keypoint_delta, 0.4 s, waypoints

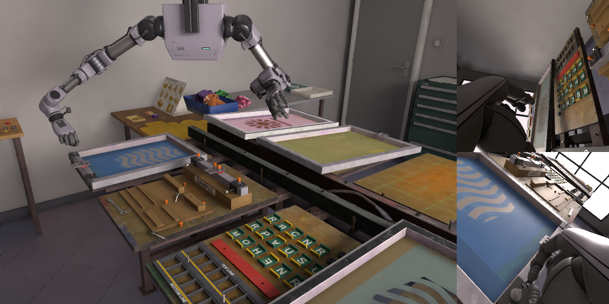R -744 593 1591, 6 100 6, 75 0 -67, 0, tips 15 36 108, 22 55 110, 5 44 68, -12 41 60, -27 39 54. L 213 386 1380, 48 74 -47, 45 26 86, 96, tips 15 12 123, 26 -105 124, 5 -106 125, -16 -106 122, -40 -102 103. Base. Camera 668, 0 36 93, 100 0 0

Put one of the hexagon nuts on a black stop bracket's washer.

R502500498500500500500500500t500503499i500498499m500500499r500500500l500499500 L500500500 B500500500
